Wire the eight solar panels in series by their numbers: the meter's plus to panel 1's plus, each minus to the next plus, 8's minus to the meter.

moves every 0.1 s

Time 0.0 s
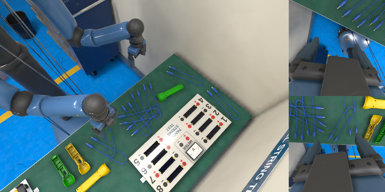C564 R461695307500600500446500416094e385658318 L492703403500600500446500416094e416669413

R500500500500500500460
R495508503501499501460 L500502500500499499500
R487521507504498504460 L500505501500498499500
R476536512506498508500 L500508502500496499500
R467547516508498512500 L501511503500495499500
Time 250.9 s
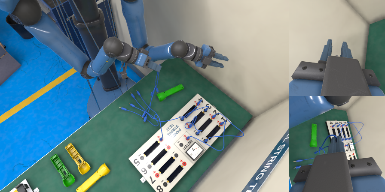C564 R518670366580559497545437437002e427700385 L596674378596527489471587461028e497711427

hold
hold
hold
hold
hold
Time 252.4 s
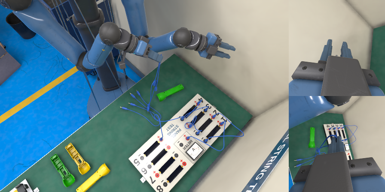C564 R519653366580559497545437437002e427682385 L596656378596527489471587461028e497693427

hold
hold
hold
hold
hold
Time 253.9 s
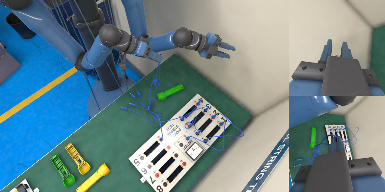C564 R518655368580559502548437440002e425683385 L596656378596527489471587461028e497693427

R499521512500486500500
R499522513500485500500
R498523513500485500500
R498523512500487500500
R498523510500489500500
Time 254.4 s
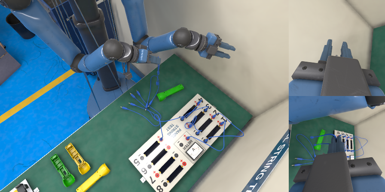C564 R518666374577559522562437453002e419686386 L596656378596527489471587461028e497693427

R498522509500490500500
R498522508500491500500
R499519506500493500500
R499515504500495500500
R499509503
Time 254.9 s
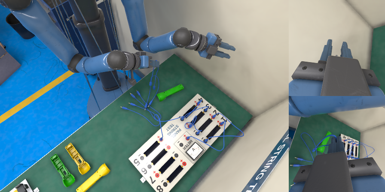C564 R517679378573559535569436465002e415688387 L596656378596527489471587461028e497693427

R499505502500499500500
hold
hold
hold
hold
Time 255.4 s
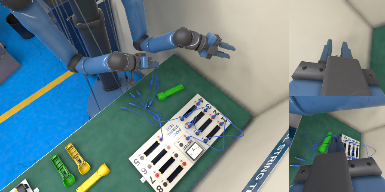C564 R517680379572559535569436466002e414688387 L596656378596527489471587461028e497693427

hold
hold
hold
hold
hold
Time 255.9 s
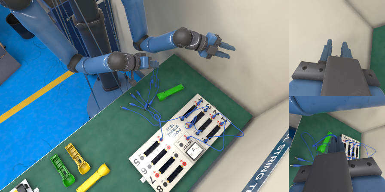C564 R517680379572559535569436466002e414688387 L596656378596527489471587461028e497693427

hold
hold
hold
hold
hold
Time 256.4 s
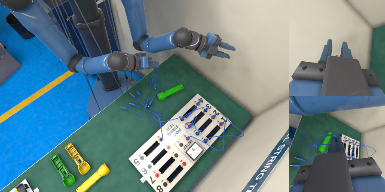C564 R517680379572559535569436466002e414688387 L596656378596527489471587461028e497693427

hold
R495498493507509503500
R490495484514518506500
R484493476521527509500
R480492470526534511500
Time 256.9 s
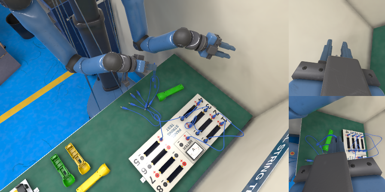C564 R513678372575559528562452438002e411689387 L596656378596527489471587461028e497693427

R478491469528537511500
R478491469529537512500
R478492469529537512500
R478493469528536512500
R480494473525532510500 L499501499501500500500
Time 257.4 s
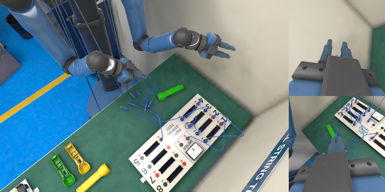C564 R500674355575566508505507400002e409689384 L596656378596527489471587461028e497693427

R484495478520526508500 L497502498503500500500
R489498483514519505500 L495503496506500500500
R492500486509514503500 L494505493508500501500
R492501484509513502500 L491508490512500502500
R491502480510516502500 L487511487517499502500
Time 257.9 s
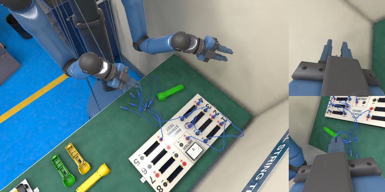C564 R494673345570571501468532411002e410688380 L593659375595529493470591473028e497693425

R488503474512520502500 L482514483524499502500
R486504469515524502500 L478517479529499503500
R483505464518529501500 L474519476533498503500
R481505460519532500500 L470521474537497503500
R480505458520534500500 L467521474540497503500
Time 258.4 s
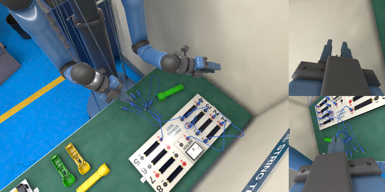C564 R485675327566575489432553449002e408687376 L580669363594532514465590526028e496691417

R480504459520534499500 L466520474541497503500
R481504463518532498500 L468518477538497502500
R482504467516529498500 L471516480534498501500
R485502472513524498500 L475513484528499500500
R488502477510519498500 L479510487523499500500
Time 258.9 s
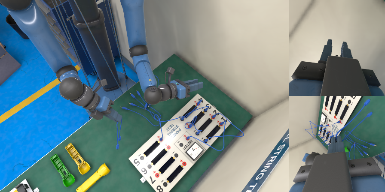C564 R475678307559578479423562513002e407685369 L563679351592515536462553576028e493689406

R491502483507515499500 L485508490518499500500
R494501488505511499500 L489506493513500500500
R496500493503507499500 L492504496508500500500
R497500496502505499500 L495502497505500500500
R498500498 L498501498503500500500
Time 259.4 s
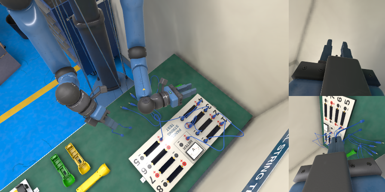C564 R472678301557579475429562533002e407684367 L557682347592506539461534586028e492687403

R499500499501501500500 L499500500
hold
L500500500500500500500
hold
hold
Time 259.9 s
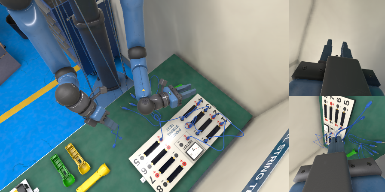C564 R472678300556579475429561534002e407684366 L557682347592505539461533586028e492687403

hold
hold
hold
hold
hold
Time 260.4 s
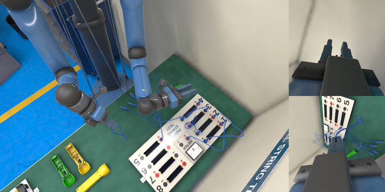C564 R472678300556579475429561534002e407684366 L557682347592505539461533586028e492687403

hold
hold
hold
hold
hold
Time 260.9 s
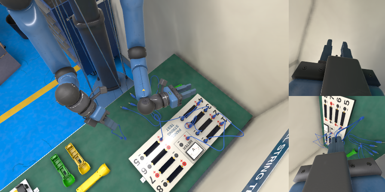C564 R472678300556579475429561534002e407684367 L557682347592505539461533586028e492687403

hold
hold
hold
hold
hold
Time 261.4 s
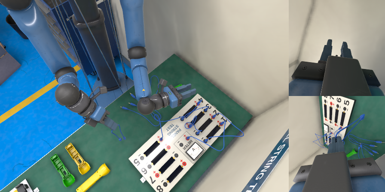C564 R472678300556579475429561534002e407684367 L557682347592505539461533586028e492687403

hold
hold
hold
hold
hold
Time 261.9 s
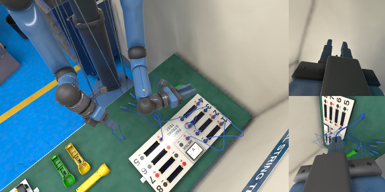C564 R472678300556579475429561534002e407684366 L557682347592505539461533586028e492687403

hold
hold
hold
hold
R499508500501500501500
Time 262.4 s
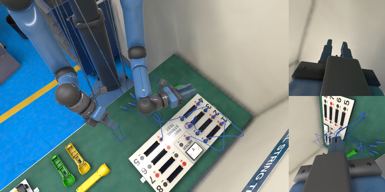C564 R472678300556579475429561534002e407684367 L557682347592505539461533586028e492687403

R499517500501500502500
R498524500502500503500
R496529501502500504500
R492532500503500505500
R489532500503500505500
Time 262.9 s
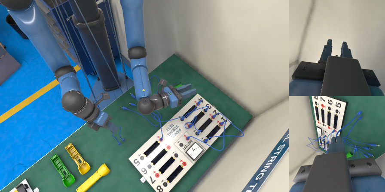C564 R470692300551583479425555537002e404686370 L557682347592505539461533586028e492687403

R483529503503500506500
R477527507503500506500
R473526513503500505500
R470526518503500505500
R469527521504500506500
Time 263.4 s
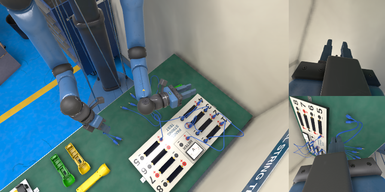C564 R457708306542589484420545539002e397690378 L557682347592505539461533586028e492687403

R470529521504500507500
R472532520505500508500
R473536520506500509500
R474537520506500510500
R475537519506500510500
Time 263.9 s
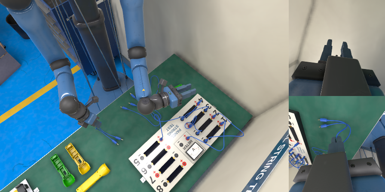C564 R442726317528596493414528543002e391693390 L557682347592505539461533586028e492687403

R479536516506500510500
R483535514505500510500
R487534511505500509500
R489532509505500509500
R491527507505500508500
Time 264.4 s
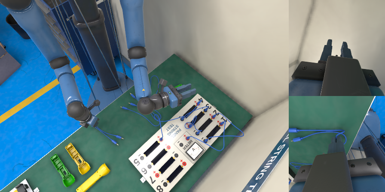C564 R433744324512599503411510545002e389694393 L557682347592505539461533586028e492687403

R494521505504500506500
R496513503502500503500
R498507502501500502500
hold
hold
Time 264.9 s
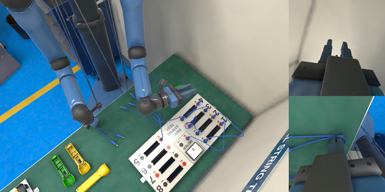C564 R431752326504600508411500545002e390693392 L557682347592505539461533586028e492687403

hold
R499501501500500500514
hold
hold
hold
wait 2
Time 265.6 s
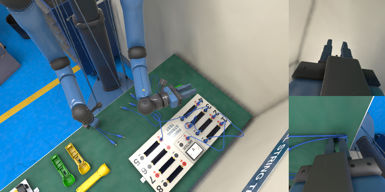C564 R431752326504600507411500545016e390693392 L557682347592505539461533586028e492687403

R499495501501500500518 L500500500500500500507
R498485500
R499474496500502498500 L496501499500501500500
R501469493500504497500 L489503496500502501500
R503473488501508494500 L477508490501504502500
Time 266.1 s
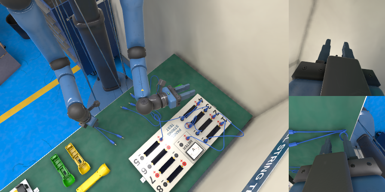C564 R430743324506600508412502548034e390693391 L555682346592506538462533587035e491687403

R504483483501513490500 L463515484501506502500
R505492478502516487500 L453519480502508503500
R507498476503519485500 L446521478503510504500
R507499475504521484500 L444524478503512504500
R507499475504521483500 L445526478504513505500
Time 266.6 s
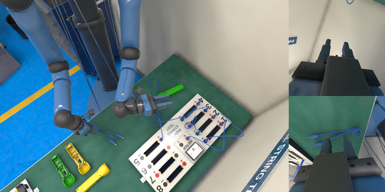C564 R433738312533594506434518573034e390692385 L529693336597510522476527593035e482687402

R508499475505521483500 L446528478506514507500
R508498475506522482500 L447531477507515509500
R507498475506522482500 L448536477508516511500
R507498476506522482500 L449539477509516513500
R507497475506522482500 L451542477510515515500
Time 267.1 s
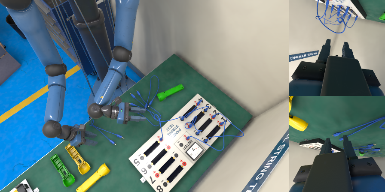C564 R438737299563577495478524595034e388692380 L499712323597525497501511599035e472685399

R507497474507521482500 L452545477510515517500
R507497474508521483500 L453548477509515519500
R507497475508521483500 L453549478509516520500
R507497477508519484500 L457545481507514519500
R505497481508516487500 L464537485505511517500
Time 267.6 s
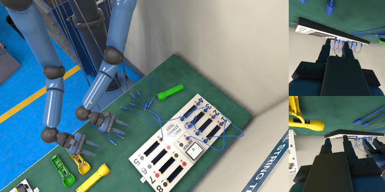C564 R441736285580556477522509597034e387691377 L474737312580557479527499596035e463678392

R503498487506512491500 L475526489503508513500
R501499493504507495500 L486515494501505508500
R501499497 L493506497500503504500
L498502499
hold
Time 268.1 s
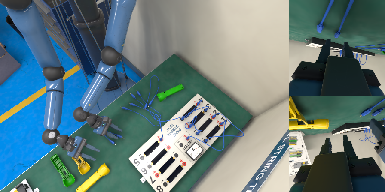C564 R442735280582550471534500594034e387690376 L466745309570567474535500594035e461677390

hold
hold
L501508499500503500493
L501515497500507500500
L501514498
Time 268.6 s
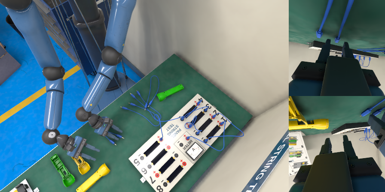C564 R442735280582550471534500594034e387690376 L466749308568567470541500591035e461677390

L500508500
L500504500
hold
hold
L500499500500500500473
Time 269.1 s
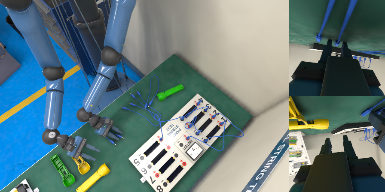C564 R442735280582550471534500594034e387690376 L466751308568567470541500591021e461676389

hold
hold
hold
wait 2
L500492501
R502501502500501500500 L502484501501498501500
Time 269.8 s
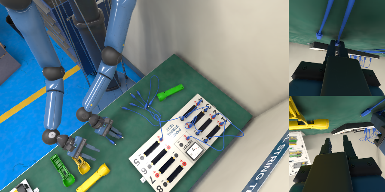C564 R442735280582550471534500594034e387690376 L466748308568567470540500591013e461677390

R509504509500503500500 L510480501503489507500
R516508516500506500500 L518480501505479513500
R520509520500507500500 L521482502507474518500
R522510522500507500500 L523483502509473521500
R522510523500508500500 L523484503509474523500
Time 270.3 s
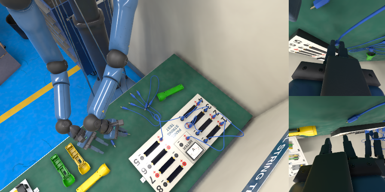C564 R452740290577550462545500590034e388693387 L477738309549587505501494600013e469674383

R521511523500507500500 L522484503508476523500
R517509521499505499500 L519486503507481520500
R513507517499504499500 L515489503505486516500
R508505511500503500500 L509493501503491510500
R504503505 L504496501501496505500
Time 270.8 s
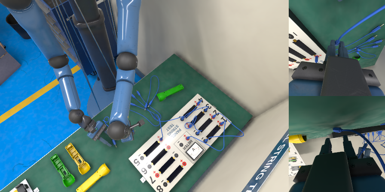C564 R459744299574550455552500585034e387694397 L485732310517596524477481595013e481670376

R501501502 L501498500
hold
hold
R500500500
R500500500499499501500
R501499500492495506500
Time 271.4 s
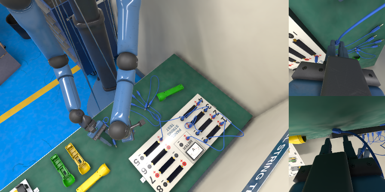C564 R460744299574550455552501586034e387694397 L485732310516596524477481595013e482670376

R501498499484490512500
R501497499476484518500
R501495498470480523500
R502495498467478526500
R502496498468477526500
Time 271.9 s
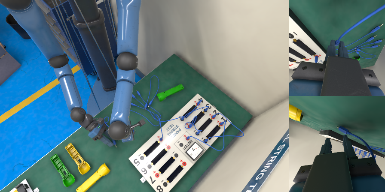C564 R460743298569555453514554583034e387694397 L485732310516596524477481595013e482670376

R501496498469477526500
R501497498469477527500
R501498499470477527500
R500498498470476528500
R500498499471476528500
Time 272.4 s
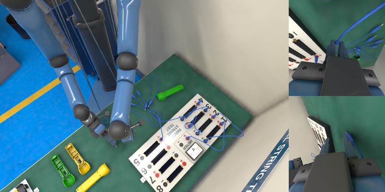C564 R461741297561560448448580531034e387694397 L485732310516596524477481595013e482670376

R501498499472476528500
R501499499473476529500
R501499499473475530500
R500500499474475530500
R500500499475475530500
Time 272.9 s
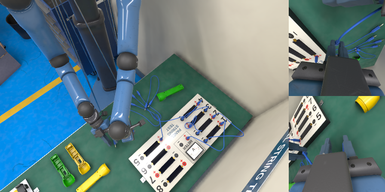C564 R461741296552564443414537464034e388694397 L485732310516596524477481595013e482670376

R500500499475475531500
R501500500476475532500
R501500500476475532500
R500499500477475532500
R500500501478475532500
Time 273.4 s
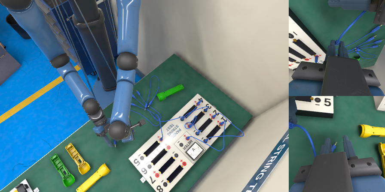C564 R461741296542564435443463427034e388694397 L485732310516596524477481595013e482670376

R500500500478475533500
R499501501478475534500
R499501501479475534500
R499501501480475534500
R499501501480476534500
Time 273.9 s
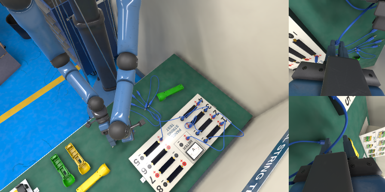C564 R461741296534561428518421442034e388694397 L485732310516596524477481595013e482670376

R499502502481476535500
R499502502481476536500
R499503502481476536500
R499503503482477536500
R498503504483477537500
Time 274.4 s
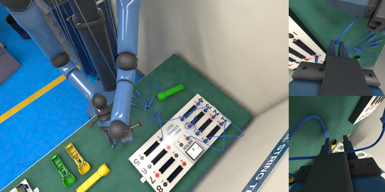C564 R461743297528555421584446492034e388694398 L485732310516596524477481595013e482670376

R498503504483478536500
R499503503486481531500
R499502503489485524500
R500501502493491515500
R500501501497496508500
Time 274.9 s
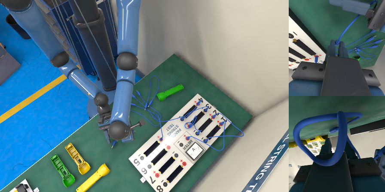C564 R460744299526550417596497528034e387694399 L485732310516596524477481595013e482670376

R500500500499498503500
hold
hold
hold
hold
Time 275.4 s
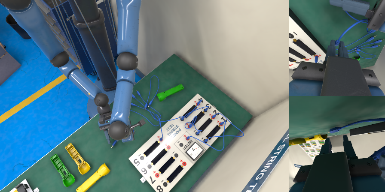C564 R460744299526550418595500530034e387694399 L485732310516596523477481595013e482670376

hold
hold
R500501499500510500493
R500502498500520500500
R501502497500523500500 L501500501
